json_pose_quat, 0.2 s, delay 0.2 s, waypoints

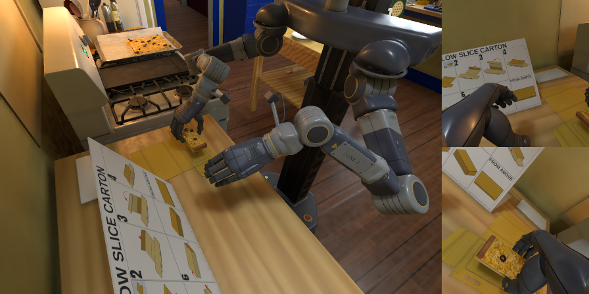R 500 -99 962, 1 0 -100, 100 -1 1, 49, tips 15 13 124, 21 77 125, 4 77 125, -13 77 122, -27 74 109. L 525 143 1049, 16 -49 -86, -98 2 -19, 70, tips 15 -5 125, 21 -89 126, 4 -90 125, -12 -90 122, -27 -88 110. Base. Camera 756 466 1499, -41 -59 -69, -83 55 2
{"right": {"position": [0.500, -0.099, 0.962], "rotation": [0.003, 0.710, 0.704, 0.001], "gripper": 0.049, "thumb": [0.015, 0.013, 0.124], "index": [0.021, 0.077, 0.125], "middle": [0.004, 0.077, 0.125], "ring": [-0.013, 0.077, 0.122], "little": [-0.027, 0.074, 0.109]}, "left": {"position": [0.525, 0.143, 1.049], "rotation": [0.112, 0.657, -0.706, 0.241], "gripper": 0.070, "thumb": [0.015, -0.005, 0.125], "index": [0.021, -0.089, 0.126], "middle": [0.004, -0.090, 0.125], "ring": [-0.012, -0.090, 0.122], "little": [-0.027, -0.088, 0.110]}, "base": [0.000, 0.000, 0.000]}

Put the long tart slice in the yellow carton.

{"right": {"position": [0.498, -0.097, 0.962], "rotation": [0.001, 0.709, 0.705, -0.002], "gripper": 0.035, "thumb": [0.016, 0.016, 0.124], "index": [0.021, 0.075, 0.125], "middle": [0.004, 0.075, 0.125], "ring": [-0.013, 0.078, 0.122], "little": [-0.028, 0.074, 0.109]}, "left": {"position": [0.539, 0.103, 1.011], "rotation": [0.130, 0.643, -0.699, 0.285], "thumb": [0.015, -0.004, 0.125], "index": [0.021, -0.090, 0.126], "little": [-0.027, -0.091, 0.109]}}
